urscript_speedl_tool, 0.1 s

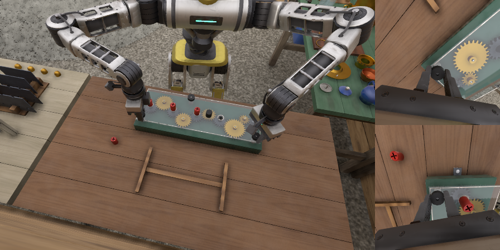R -160 635 426, 0 100 0, 1 0 100, 28. L 266 636 337, 0 100 0, -40 0 92, 28. Base. Camera 1559, 2 86 51, 100 -2 0

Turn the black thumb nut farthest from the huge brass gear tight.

speedl(in_tool([-0.003, 0.008, 0.001, 0.00, 0.01, 0.38]), a=5) # right
rq_move(255) # right
speedl(in_tool([-0.008, 0.003, 0.000, 0.01, 0.00, 1.74]), a=5) # left
rq_move(255) # left
set_base([0.000, 0.000, 0.00])
